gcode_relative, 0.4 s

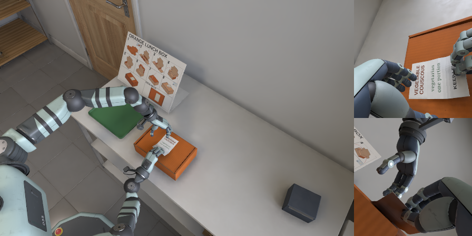R 600 138 102, 77 43 -46, 41 21 89, 0, tips 13 38 103, 18 46 104, 4 47 104, -10 47 101. L 633 204 124, -20 -11 -97, -91 38 15, 60, tips 13 -3 105, 18 -76 105, 3 -76 105, -11 -76 102. Base. Camera 449 -401 1166, 24 52 -82, 91 -41 0

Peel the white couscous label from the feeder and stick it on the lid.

T1 G91 G1 X0.0 Y0.1 Z-0.9
T2 G91 G1 X7.6 Y-13.5 Z-26.6 A0.0 B0.0 C0.0 S59.9
